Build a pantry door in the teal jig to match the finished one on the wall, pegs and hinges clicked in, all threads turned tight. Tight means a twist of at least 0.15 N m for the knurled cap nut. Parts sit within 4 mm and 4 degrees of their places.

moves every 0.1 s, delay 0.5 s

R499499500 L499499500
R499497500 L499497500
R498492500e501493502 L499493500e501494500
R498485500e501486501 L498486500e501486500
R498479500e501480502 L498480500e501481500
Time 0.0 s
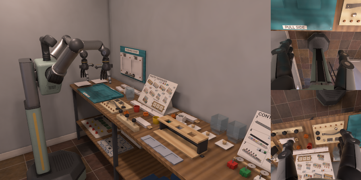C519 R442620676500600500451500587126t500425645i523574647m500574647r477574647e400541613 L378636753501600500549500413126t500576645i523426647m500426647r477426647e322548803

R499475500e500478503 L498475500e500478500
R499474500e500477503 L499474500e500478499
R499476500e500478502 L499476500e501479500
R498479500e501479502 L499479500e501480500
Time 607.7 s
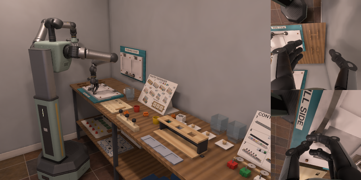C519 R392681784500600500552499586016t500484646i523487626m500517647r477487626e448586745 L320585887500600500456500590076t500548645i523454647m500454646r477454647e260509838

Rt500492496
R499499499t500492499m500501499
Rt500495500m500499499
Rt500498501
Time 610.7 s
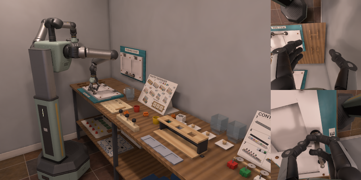C519 R391679784500600500421500439033t500474645i523487626m500524647r477487626e448578749 L320585887500600500456500590076t500548645i523454647m500454646r477454647e260509838

R499500499500446500500
R499499500500446499500
R499499499501447500500
R499499499501447500500
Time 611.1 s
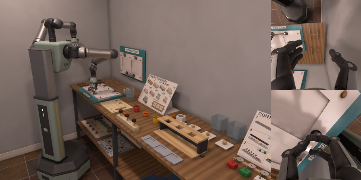C519 R391679784500600500479500402033t500474645i523487626m500524647r477487626e448577749 L320585887500600500456500590076t500548645i523454647m500454646r477454647e260509838

R499499499500447500500
R499499499500446499500
R499500500501446500500
R499500499500446500500
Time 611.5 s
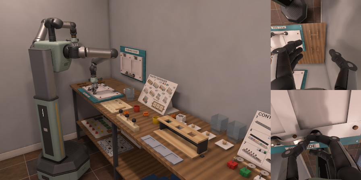C519 R391679784500600500564500423033t500474645i523487626m500524647r477487626e448576750 L320585887500600500456500590076t500548645i523454647m500454646r477454647e260509839

R499500499500449500500
R499503500501461500500e499498503
R499507499501476500500
R500505499500488500500
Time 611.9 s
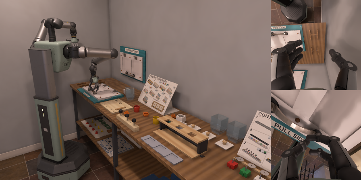C519 R391679784500600500600500492033t500474645i523487626m500524647r477487626e448576750 L320585887500600500456500590076t500548645i523454647m500454646r477454647e260509839

hold
R499499500
hold
Rt500509500m500491500
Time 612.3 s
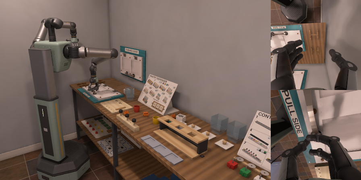C519 R391681784500600500584500555033t500474645i523487626m500524647r477487626e448576750 L320585887500600500456500590076t500548645i523454647m500454646r477454647e260509838

Rt500510500
Rm500492500
hold
Rt500503500m500494499
Rt500504500m500492498
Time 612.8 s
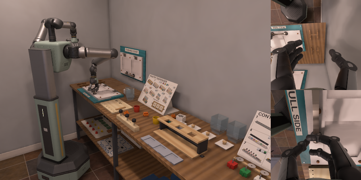C519 R391682784500600500580500560033t500474645i523487626m500524647r477487626e448576751 L320585887500600500456500590076t500548645i523454647m500454646r477454647e260509838

Rt500506499m500490497
Rt500507499m500488496
Rt500508498m500487495
Rt500509497m500486495
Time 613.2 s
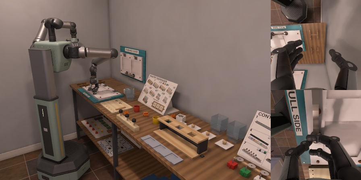C519 R391682784500600500580500560017t500482645i523487626m500517647r477487626e448576751 L320585887500600500456500590076t500548645i523454647m500454646r477454647e260509838

Rt500509496
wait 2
R499500499500509499500
R499500499500521499500
R499500499500536500500
R500500499500548500500
R500499499500554500500e499503499
R499499499500555500500
R499500499500556500500
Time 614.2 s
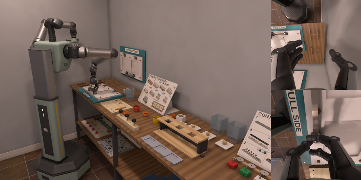C519 R391682784500600500586500552015t500484645i523487626m500516647r477487626e447576751 L320585887500600500456500590076t500548645i523454647m500454646r477454647e260509838

R499500499500556500500e501501500
R499500499500555500500
R499500499499556500500
R499500499499555501500
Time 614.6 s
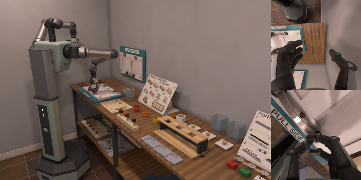C519 R392682784500600500600500494015t500484645i523487626m500516647r477487626e448577750 L320585887500600500456500590076t500548645i523454647m500454646r477454647e260509838

R499500499500556500500
R499500499500556500500e499501501
R499500500500555500500
R499500500500555500500
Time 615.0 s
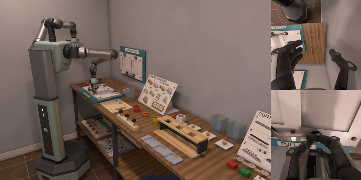C519 R392682784500600501554500416014t500484645i523487626m500516647r477487626e448579749 L320585887500600500456500590076t500548645i523454647m500454646r477454647e260509838

R499500500500555500500
R499500500500555500500
R499500500500556500500e501501500
R499500500500556501500
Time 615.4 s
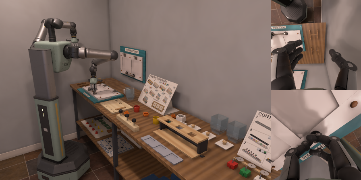C519 R392682784500600500484500401014t500484645i523487626m500516647r477487626e448580748 L320585887500600500456500590076t500548645i523454647m500454646r477454647e260509838

R499501500500555501500
R500502499499555500500
R500502499499556500500e499503502
R500502499500556500500
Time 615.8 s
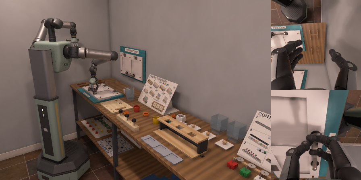C519 R392681784500600500417501444014t500484645i523487626m500516647r477487626e448582747 L320585887500600500456500590076t500548645i523454647m500454646r477454647e260509838

R500502499500556500500
R501503499499556500500e500503500
R501503500500556500500
R501502499500555500500t500493503m500505502
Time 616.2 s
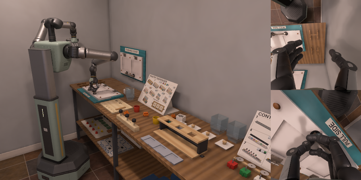C519 R391681784500600500406500533006t500488643i523487626m500511645r477487626e448582747 L320585887500600500456500590076t500548645i523454647m500454646r477454647e260509839

R500502499500553500500t500489504m500508502e500502500
R500503499499543500500t500484505m500512503
R500502499500529500500t500484504m500512503
R500500499500515500500t500491502m500506502
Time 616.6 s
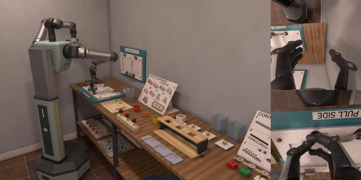C519 R391681784500600500452500588005t500489643i523487626m500511645r477487626e448583746 L320585887500600500456500590076t500548645i523454647m500454646r477454647e260509839

R499499500t500503499m500497499
Rt500509498m500492498
Rt500510497m500492498
Rt500497498m500505499
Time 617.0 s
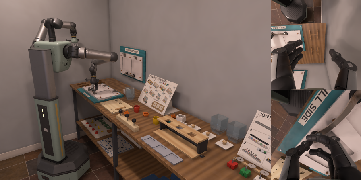C519 R391681784500600500525500597019t500481646i523487626m500517647r477487626e448584746 L320585887500600500456500590076t500548645i523454647m500454646r477454647e260509839

Rm500508499
R499499499t500491499m500507499
Rt500496500m500505500
Rm500501500
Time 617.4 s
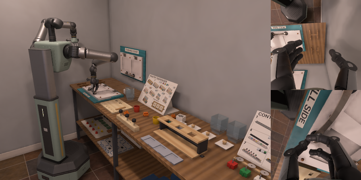C519 R391682784500600500537500593023t500478647i523487626m500518647r477487626e448585746 L320585887500600500456500590076t500548645i523454647m500454646r477454647e260509839

hold
Rt500501500
hold
hold
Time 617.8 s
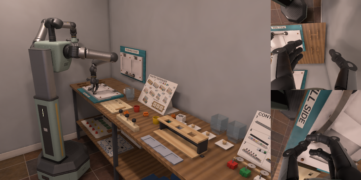C519 R391682784500600500537500593031t500475645i523487626m500524646r477487626e448585746 L320585887500600500456500590076t500548645i523454647m500454646r477454647e260509839

hold
R499491499
R499482499e503485502
R499475499e502478505
R499475499500499500500e502476504
R499484499500491500500e501480504
R499494499500480500500e500488504
R499499499500466499500
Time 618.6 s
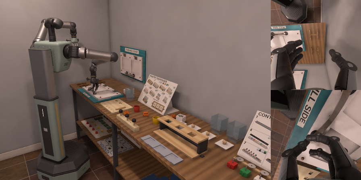C519 R391679784500600500537500593034t500474645i523487626m500525646r477487626e448584746 L320585887500600500456500590076t500548645i523454647m500454646r477454647e260509839

R499500500500456499500
R499499500500452500500
R499499499500451500500
R499499499500451500500e500498501
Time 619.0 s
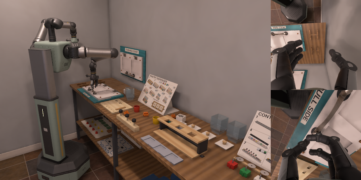C519 R391671784500600501523500597034t500474645i523487626m500525646r477487626e449574747 L320585887500600500456500590076t500548645i523454647m500454646r477454647e261509838

R499500499500451500500
R499500499501451500500e499497501
R499500499501452500500
R499498500500451499500
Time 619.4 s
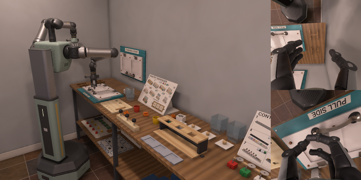C519 R391671784500600500464500593034t500474645i523487626m500525646r477487626e449574748 L320585887500600500456500590076t500548645i523454647m500454646r477454647e261509838

R499499499500450499500
R499500499500450500500e500498501
R499499500500451500500
R499499500501452500500
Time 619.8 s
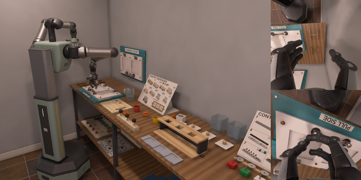C519 R391671784500600501411499545034t500474645i523487626m500525646r477487626e449573748 L320586887500600500456500590076t500548645i523454647m500454646r477454647e260509838

R499500499501453500500e500497500
R499499499500462500500
R499499499500473499500
R499499499500485499500
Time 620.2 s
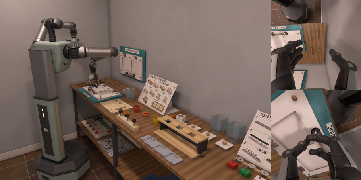C519 R391671784500600500404500473034t500474645i523487626m500525646r477487626e448573748 L320585887500600500456500590076t500548645i523454647m500454646r477454647e261509838

R499499499500495500500
hold
hold
Ri500501501r500501501
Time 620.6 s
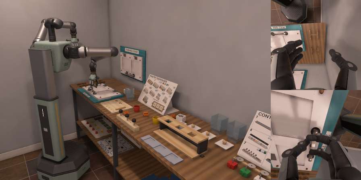C519 R391671784500600500441500419034t500474645i523487626m500525646r477487626e448571749 L320585887500600500456500590076t500548645i523454647m500454646r477454647e260509839

Rt500493502i500510508m500507502r500510508
Rt500477505i500546525m500519504r500545525
Rt500460503i500587518m500537503r500587518
Rt500460499i500602496m500538499r500602496
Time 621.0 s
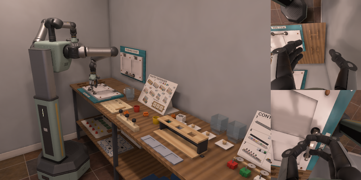C519 R391671784500600500444500417034t500474645i523487626m500525646r477487626e448571749 L320585887500600500456500590076t500548645i523454647m500454646r477454647e260509839

Rt500470496i500576481m500528497r500576482
Rt500482495m500518496
Rt500490497i500513490r500514490
Rt500496499i500507494r500506494
R499500500t500499499m500499500
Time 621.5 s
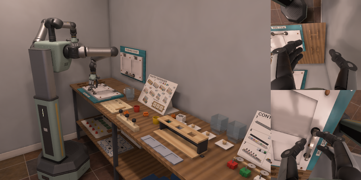C519 R391671784500600500444500417068t500457650i523524650m500542651r477524650e448571749 L320585887500600500456500590076t500548645i523454647m500454646r477454647e260509839

R499501500t500504499m500495500
R499502499t500507499m500491500
R499503499t500509499m500490499
R499503499t500510499m500490499
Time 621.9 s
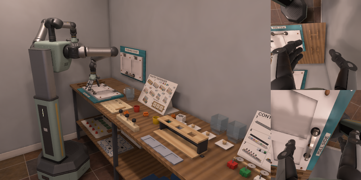C519 R391671784500600500444500417126t500428646i523596635m500572647r477599633e448571749 L320585887500600500456500590076t500548645i523454647m500454646r477454647e260509839

R499503499t500509500m500490500
R499503499t500507500m500490500r500505496
R499503500t500506500m500489500
R499502500t500506500m500489500
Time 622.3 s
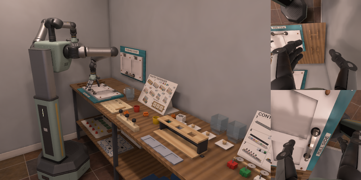C519 R391672784500600500444500417117t500431645i523601631m500566647r477598633e448572749 L320585887500600500456500590076t500548645i523454647m500454646r477454647e260509839

R499502499t500507500m500489500
R499503499t500508500m500488500
R499503499t500509500m500488500
R499503499t500509500m500488500
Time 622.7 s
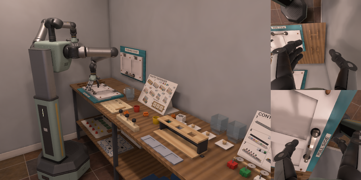C519 R391674784500600500444500417095t500441645i523601631m500554647r477599633e448573749 L320585887500600500456500590076t500548645i523454647m500454646r477454647e260509839

R499503499t500509500m500488500
R499503500t500509500m500488500
R499502500t500508500m500495500
R499502499t500509500m500495500
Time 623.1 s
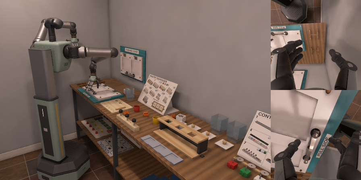C519 R392675784500600500444500417078t500447645i523601631m500543647r477602630e448574749 L320585887500600500456500590076t500548645i523454647m500454646r477454647e260509839

R499503499t500510500
R499503500t500512500
R499503500t500505500
R499503499t500507498i500501499m500489497r500499500
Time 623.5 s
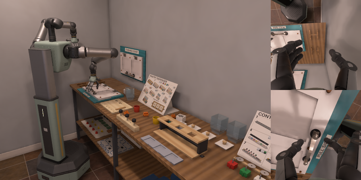C519 R392677784500600500444500417052t500457645i523601631m500527647r477602630e448575749 L320585887500600500456500590076t500548645i523454647m500454646r477454647e260509839

R499503499t500502500i500502498m500499500r500501499
R499503499t500505500m500501500
R499504499t500508498i500501499m500493497r500502498
R499505499t500503500i500503497m500503501r500504497
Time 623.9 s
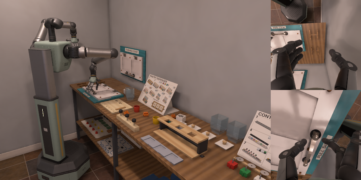C519 R391678784500600500444500417039t500468646i523601631m500524647r477602630e448576750 L320585887500600500456500590076t500548645i523454647m500454646r477454647e260509839

R499506499m500503501
R499505500r500503497
R499503499i500504496r500501499
hold
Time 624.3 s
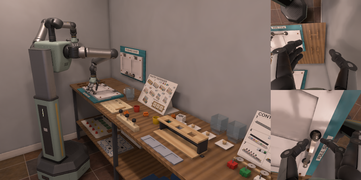C519 R391680784500600500444500417032t500472645i523600631m500522646r477600632e448577750 L320585887500600500456500590076t500548645i523454647m500454646r477454647e260509839

R499499499i500503497
hold
Rt500502500m500498500
Rt500505500m500495500
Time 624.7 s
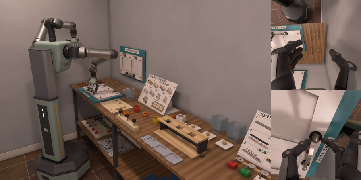C519 R391683784500600500444500417031t500474645i523600632m500523647r477602629e448578750 L320585887500600500456500590076t500548645i523454647m500454646r477454647e260509839

R500500501i500503497
Rt500505500m500495500
Rt500505500m500495500
R499499499t500505500m500495500
Rt500505500m500499500
Rt500501500m500498499
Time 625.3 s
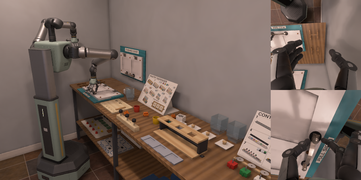C519 R391683784500600500444500417029t500476645i523600632m500522647r477603629e448578750 L320585887500600500456500590076t500548645i523454647m500454646r477454647e260509839

Rt500512495i500502498m500480491r500497502
Rt500523488i500499501m500462478r500494505
Rt500532481i500496503m500453466r500494505
Rt500531482i500495504m500454468r500494505
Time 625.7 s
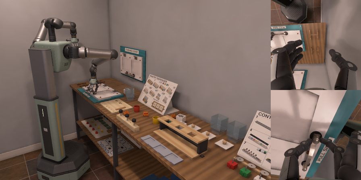C519 R392683784500600500444500417018t500481645i523599632m500517647r477603629e448578750 L320585887500600500456500590076t500548645i523454647m500454646r477454647e260509839

Ri500494504r500494505
Ri500494504r500493505
Rr500493504
Ri500494504r500493504
Ri500494504r500493504
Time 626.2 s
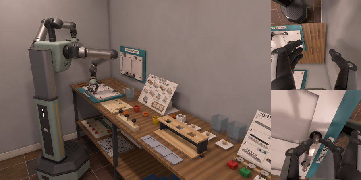C519 R392683784500600500444500417014t500484644i523595635m500515646r477597634e447578750 L320585887500600500456500590076t500548645i523454647m500454646r477454647e260509839

Rr500493504
R499499499501502500500r500493504
R499499499500511500500
R499498499500521500500r500496502
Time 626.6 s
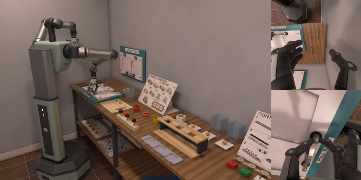C519 R392683784500600500444500417014t500484644i523590639m500515646r477589639e448578750 L320585887500600500456500590076t500548645i523454647m500454646r477454647e260509838

R499498500500526500500e500499501
R499499500500527500500
R499499500500526499500
R499498499500526499500
